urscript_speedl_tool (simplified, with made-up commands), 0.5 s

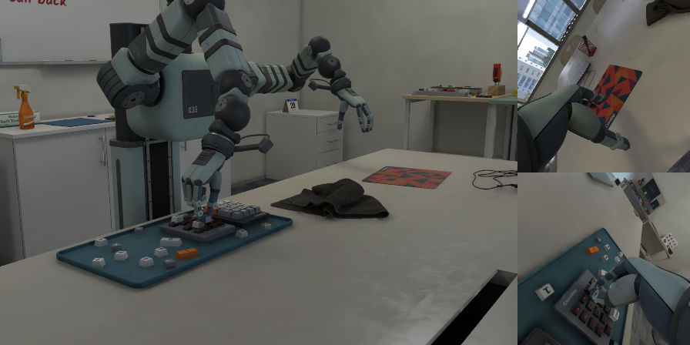R -102 285 991, -1 100 1, -61 0 -79, 3, tips 13 28 105, 13 51 106, 6 37 56, -9 35 50. L 276 206 1629, 0 100 -1, -73 1 68, 77, tips 12 6 104, 17 -82 106, 4 -85 105, -11 -85 102. Base. Camera 334, 0 20 98, 100 1 0

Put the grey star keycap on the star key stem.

right: speedl(in_tool([0.003, 0.002, 0.021, 0.00, 0.00, 0.03]), a=5)
right: rq_move(255)
right: set_thumb([0.000, 0.000, 0.000])
right: set_index([0.000, 0.000, 0.000])
right: set_middle([0.000, 0.000, 0.000])
right: set_ring([0.000, 0.000, 0.000])
left: speedl(in_tool([0.000, 0.000, 0.000, 0.00, 0.00, 0.00]), a=5)
left: rq_move(12)
left: set_thumb([0.000, 0.000, 0.000])
left: set_index([0.000, 0.000, 0.000])
left: set_middle([0.000, 0.000, 0.000])
left: set_ring([0.000, 0.000, 0.000])
set_base([0.000, 0.000, 0.000])
